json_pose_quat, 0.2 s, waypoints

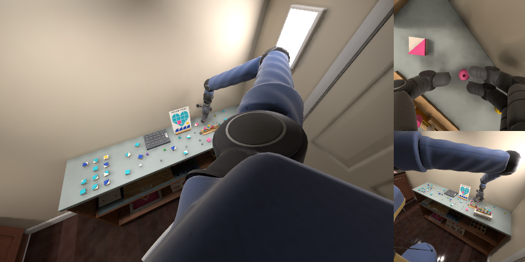R 513 -881 28, 11 -2 -99, 25 -97 4, 26, tips 0 -25 159, 15 23 160, -15 24 160. Base. Head -58 48. Camera 97 -79 878, 35 -57 -75, -85 -52 0
{"arm": {"position": [0.513, -0.881, 0.028], "rotation": [0.015, 0.990, 0.128, 0.055], "gripper": 0.026, "thumb": [0.000, -0.025, 0.159], "index": [0.015, 0.023, 0.160], "middle": [-0.015, 0.024, 0.160]}, "base": [0.000, 0.000, 0.000], "head": [-1.021, 0.837]}

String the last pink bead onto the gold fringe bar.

{"arm": {"position": [0.511, -0.888, 0.014], "rotation": [0.020, 0.990, 0.119, 0.076], "thumb": [0.000, -0.026, 0.159]}, "base": [0.000, 0.000, 0.002]}
